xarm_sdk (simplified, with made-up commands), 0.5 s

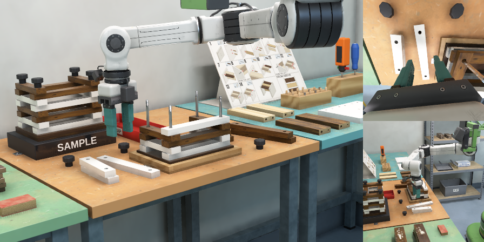R 790 213 902, 0 0 -100, 33 -94 0, 48. Base. Camera -577 856 1280, 83 -50 -23, -52 -85 -3
arm.set_servo_cartesian([790.3, 212.8, 901.9, -179.9, 0.2, 19.4])
arm.set_gripper_position(435)
base.move(0.0, 0.0, 0.0)

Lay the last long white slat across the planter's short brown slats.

arm.set_servo_cartesian([791.7, 217.3, 879.0, -180.1, -0.1, 15.6])
